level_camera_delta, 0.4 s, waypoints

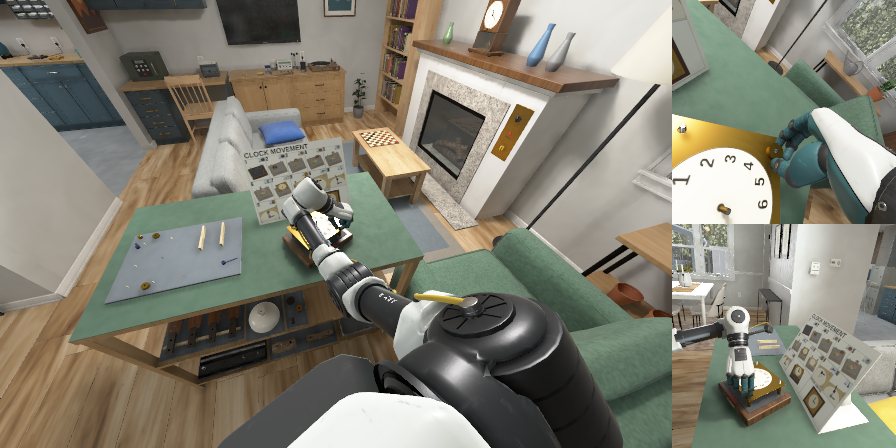R 15 601 572, 1 100 0, 94 -1 34, 9, tips 17 34 124, 23 65 126, 6 51 121, -10 43 56, -22 42 51. Base. Head -35 46. Camera 698, 0 72 70, 100 0 0

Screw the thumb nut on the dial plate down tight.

R497497506500492501497t501499500i500501500m500500500r500500500l501499500 B500500500
